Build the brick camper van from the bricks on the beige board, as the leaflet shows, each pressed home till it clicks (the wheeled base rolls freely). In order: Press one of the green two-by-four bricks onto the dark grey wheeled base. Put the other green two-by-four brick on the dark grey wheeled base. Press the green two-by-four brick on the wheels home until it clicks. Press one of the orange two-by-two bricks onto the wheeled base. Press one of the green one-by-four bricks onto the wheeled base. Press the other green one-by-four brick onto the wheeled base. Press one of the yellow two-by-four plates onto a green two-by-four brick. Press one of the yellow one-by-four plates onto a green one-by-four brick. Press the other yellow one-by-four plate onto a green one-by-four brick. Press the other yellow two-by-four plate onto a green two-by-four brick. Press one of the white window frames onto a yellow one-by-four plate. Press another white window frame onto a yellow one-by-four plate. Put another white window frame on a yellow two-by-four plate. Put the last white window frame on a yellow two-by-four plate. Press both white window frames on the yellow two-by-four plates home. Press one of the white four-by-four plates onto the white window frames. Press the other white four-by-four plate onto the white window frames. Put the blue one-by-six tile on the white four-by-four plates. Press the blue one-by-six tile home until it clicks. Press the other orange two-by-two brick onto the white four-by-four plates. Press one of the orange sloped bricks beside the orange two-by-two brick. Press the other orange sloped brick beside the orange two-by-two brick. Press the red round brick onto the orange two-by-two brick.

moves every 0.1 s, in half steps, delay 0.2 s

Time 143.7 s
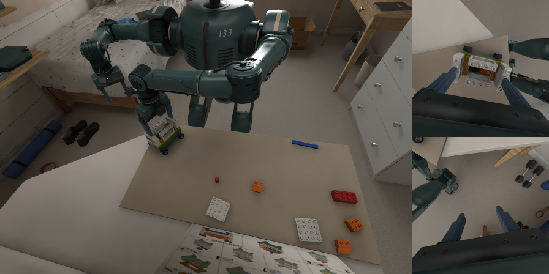C552 R392634416501600500415501447069e378591488 L444635370499600499560501580101e516573348

L500532500
L501532502
L501532502
L500530500
L500518500
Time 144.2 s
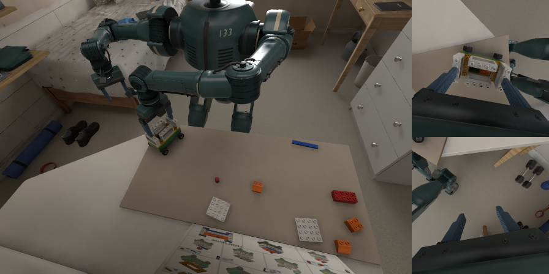C552 R392634416501600500415500447069e378591488 L444635370499600500560501580101e515574348

L501506502
L501504502500500500500
L500502500
hold
hold
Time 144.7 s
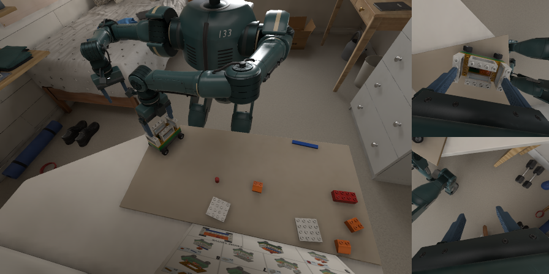C552 R391634416501600500415501447069e378592488 L444635370500600499560501580101e515573348

hold
hold
L502492499
L503480494500502500500
L517480477500508500500
L531490457500514500487e534490483
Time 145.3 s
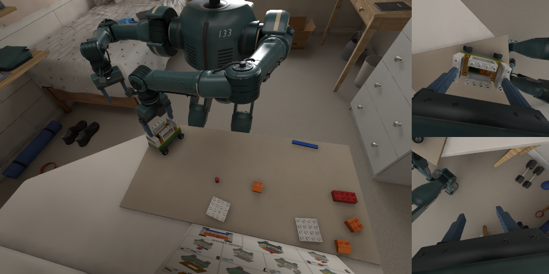C552 R391634415501600500415501447069e378592488 L444635370500600499560501580101e516573348

L541502442500522500500
L547510434500530500500
L552514431500534500500
L551514432500536500500
L547514434500540500500
